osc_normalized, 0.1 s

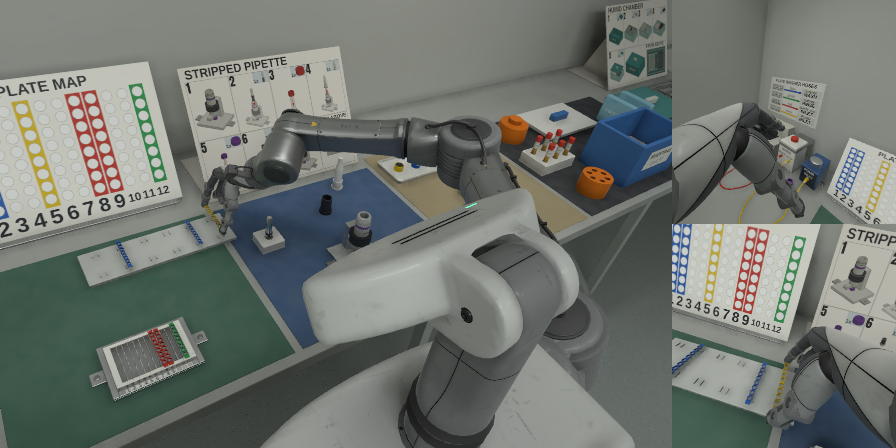R 744 -48 55, -1 41 -91, 100 0 -1, 52, tips 11 3 134, 16 97 135, 7 47 75, -11 44 66. L 476 394 390, 77 -14 -62, -40 -86 -31, 104, tips 9 10 133, 25 -112 135, 6 -113 135, -11 -113 131. Base. Camera -60 221 765, 61 -45 -65, -51 -85 11

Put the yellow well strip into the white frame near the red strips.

[-0.088, 0.083, 0.037, 0.000, 0.000, 0.000, 0.28, 0.000, 0.000, 0.000, 0.000, 0.000, 0.000, 0.000, 0.007, -0.004, 0.000, 0.000, 0.000, 0.000, 0.000, 0.000, 0.000, 0.000, 0.000, -1.00, 0.000, 0.000, 0.000, 0.000, 0.000, 0.000, 0.000, 0.000, 0.000, 0.000, 0.000, 0.000, 0.000, 0.000, 0.000]
